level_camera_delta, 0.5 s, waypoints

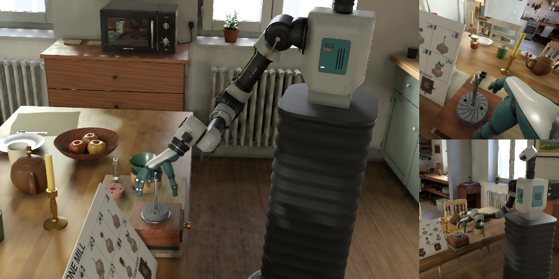R -126 754 1254, 3 91 -41, -100 0 -9, 92, tips 15 -7 124, 24 100 125, 6 100 125, -10 41 65, -21 39 59. Base. Camera 902, 2 41 91, 100 -4 0

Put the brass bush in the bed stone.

R519518587502565500501t500499500i500500500m500500500r500500499l500500500 B500500500
